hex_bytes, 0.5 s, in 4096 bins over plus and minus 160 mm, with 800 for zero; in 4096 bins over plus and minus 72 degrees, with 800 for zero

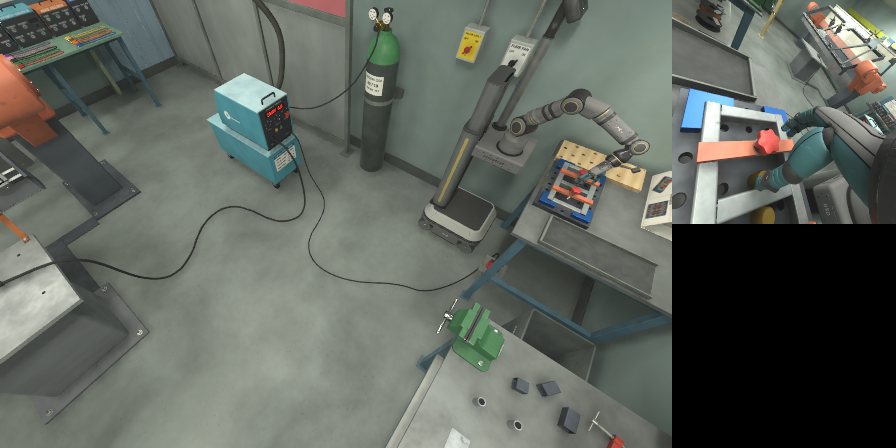R 1180 1020 916, -2 100 -6, -99 -2 -15, 70, tips 12 -2 104, 18 80 106, 4 81 106. Base. Camera 1325, -1 83 56, 100 2 0

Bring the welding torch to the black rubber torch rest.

7995376747C58BE3C1220800800800800800800800800800800800800
